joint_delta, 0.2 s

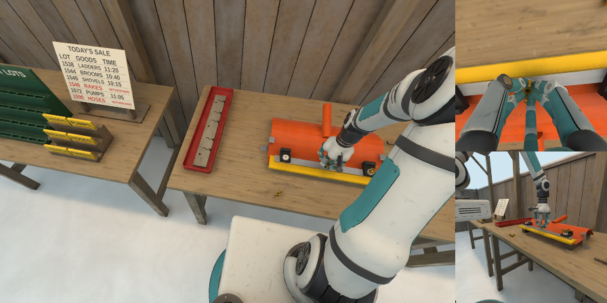R joints 15 27 120 0 33 -44, 491 -117 95, 0 0 -100, 88 48 0, 9, tips 0 -20 147, 11 -3 146, 5 6 145, -6 7 146, -16 -5 147. Torso joints 751. Base. Camera 9 200 833, 52 10 -85, 20 -98 0

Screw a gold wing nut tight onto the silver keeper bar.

R502505494499502764491t500514493i482505489m490488489r512485488l519497490 B500500500
